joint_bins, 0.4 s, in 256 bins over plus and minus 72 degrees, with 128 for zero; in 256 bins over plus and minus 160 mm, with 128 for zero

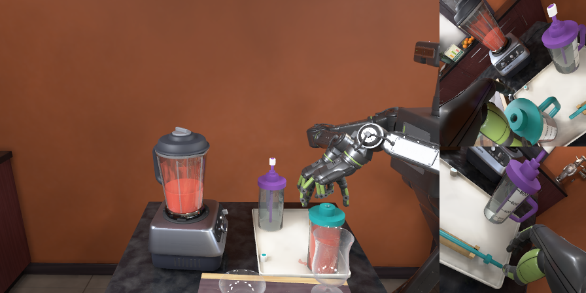R joints 72 24 -77 121 40 -107 90, 433 -37 1013, 0 -1 -100, 99 -11 0, 22, tips 15 29 125, 23 66 126, 6 66 125, -10 41 66, -21 39 60. L joints 110 64 -96 115 79 -70 43, 487 253 1134, 0 0 -100, -98 18 0, 95, tips 16 10 123, 23 -98 127, 6 -103 126, -10 -43 56, -22 -41 51. Torso joints 477. Base. Camera 815 1151 1604, -4 -95 -31, -100 4 -1

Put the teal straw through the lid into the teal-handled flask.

128 128 128 128 128 128 128 60 128 128 128 128 128 128 128 128 128 128 128 128 128 128 128 134 112 129 115 124 110 156 137 128 112 129 128 141 128 128 141 128 128 129 132 128 129 132 128 128 128 128
